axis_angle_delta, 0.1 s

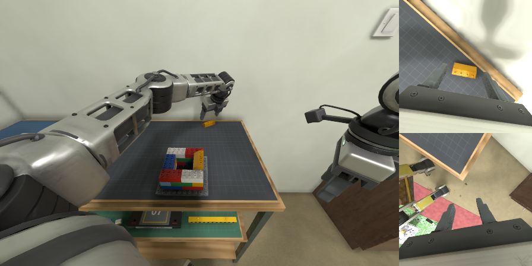R 401 -93 144, 0 0 -100, 98 -19 0, 48. L 650 337 70, 19 38 -90, 88 -47 -1, 80. Base. Camera 113 48 405, 67 44 -59, 55 -84 0

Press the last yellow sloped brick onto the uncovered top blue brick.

right position: 0.0 0.0 0.0
left position: 0.0 0.0 -1.1; rotation: 0.86 -0.50 0.00 5.6
base: 0.0 0.0 0.0
